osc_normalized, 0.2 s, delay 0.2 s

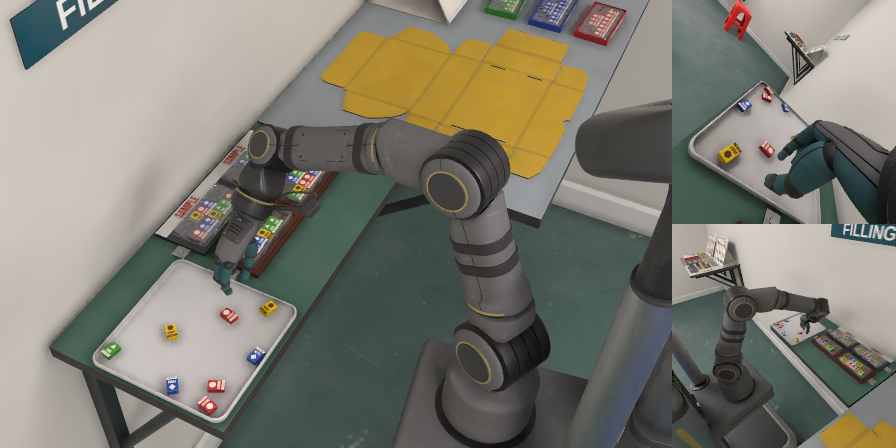R 460 -24 846, 3 3 -100, 34 94 4, 13, tips 13 22 104, 13 58 106, 5 36 62. Base. Camera 72 717 1829, 21 -66 -72, -95 -31 1

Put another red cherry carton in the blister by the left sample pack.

[-0.005, 0.026, -0.016, -0.001, 0.003, -0.009, 0.69, 0.000, 0.000, 0.000, 0.000, 0.000, 0.000, 0.000, 0.000, 0.000, 0.000, 0.000, 0.000]
